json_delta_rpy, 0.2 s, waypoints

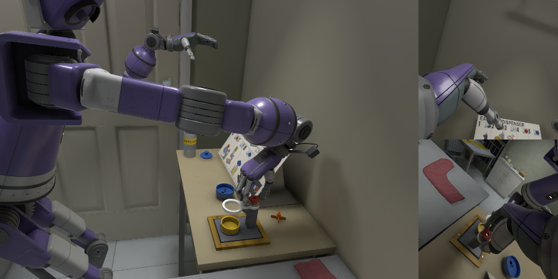R 494 -367 112, 1 1 -100, -100 6 0, 36, tips 15 21 124, 24 72 125, 6 72 125, -10 40 66. L 563 139 452, 37 -83 -42, -85 -11 -52, 96, tips 15 12 123, 21 -106 124, 4 -106 125, -13 -107 122. Base. Camera 102 -815 532, 43 81 -40, 89 -45 6

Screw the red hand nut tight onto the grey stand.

{"right": {"position": {"x": -0.3, "y": -1.0, "z": 1.1}, "rotation": {"roll": -0.7, "pitch": 0.1, "yaw": 28.9}, "thumb": {"thumb_x": 0.0, "thumb_y": -0.4, "thumb_z": 0.2}, "index": {"index_x": 0.0, "index_y": -0.4, "index_z": 0.0}, "middle": {"middle_x": 0.0, "middle_y": 0.1, "middle_z": 0.0}, "ring": {"ring_x": 0.0, "ring_y": 0.0, "ring_z": -0.2}}, "left": {"position": {"x": 0.0, "y": 0.1, "z": -0.1}, "rotation": {"roll": 0.0, "pitch": -0.2, "yaw": 0.0}}, "base": {"forward": 0.0, "left": -0.1, "turn_left": 0.0}}
